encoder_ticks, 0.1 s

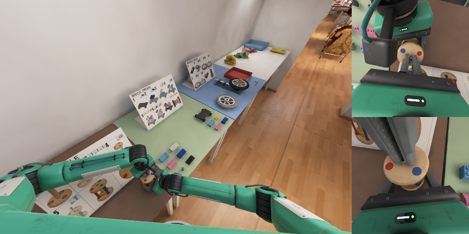R joints 30 15 -86 91 -160 28 -166, 397 174 818, 24 75 -62, 95 -30 1, 75. L joints 36 45 -73 120 46 -88 121, 399 178 898, 2 0 -100, -78 63 -1, 10. Torso joints 810. Base. Camera 135 6 1603, 70 4 -71, 6 -100 0
2389,2220,1069,3080,226,2371,159,75,2462,2559,1219,3412,2572,1052,3425,10,810,0,0,2048

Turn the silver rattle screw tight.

2390,2219,1068,3076,228,2368,160,65,2518,2569,1151,3411,2592,1086,3142,0,811,0,0,2048
